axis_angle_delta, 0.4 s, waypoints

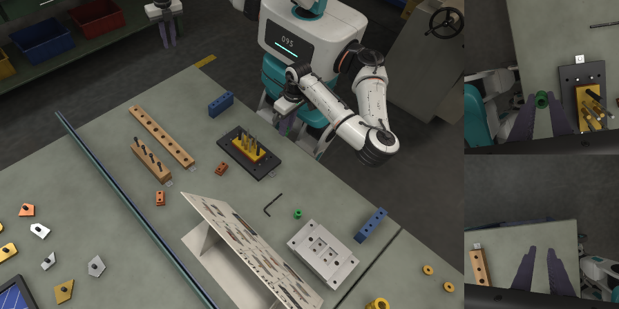R 331 -441 194, 1 0 -100, -97 26 -1, 22. L 261 139 112, 0 0 -100, 100 1 0, 23. Base. Camera 893 542 983, -39 -42 -82, -74 67 1

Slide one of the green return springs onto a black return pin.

right position: 0.0 0.0 0.0; rotation: 0.34 0.89 0.29 0.1
left position: 3.1 -3.2 5.6; rotation: 0.58 0.80 0.17 0.2; gripper: 0.0
base: 0.0 0.0 0.0
